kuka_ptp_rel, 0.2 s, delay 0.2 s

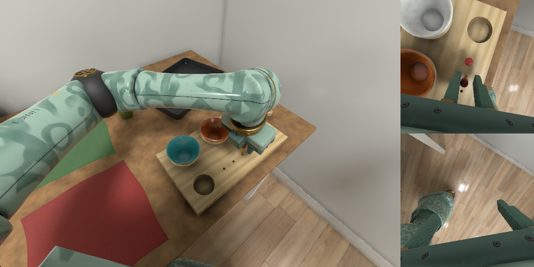R joints 39 142 -28 118 162 -92 25, 312 -477 266, 0 0 -100, 0 -100 0, 110. L joints 93 10 -82 106 102 -109 92, 465 -56 75, 22 -17 -96, -59 -81 1, 24. Torso joints 215. Base. Head 11 51. Camera 196 15 442, 61 12 -78, 20 -98 0

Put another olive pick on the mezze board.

L: PTP_REL {A1 1.78, A2 -0.09, A3 0.48, A4 0.00, A5 2.15, A6 -0.55, A7 0.48}
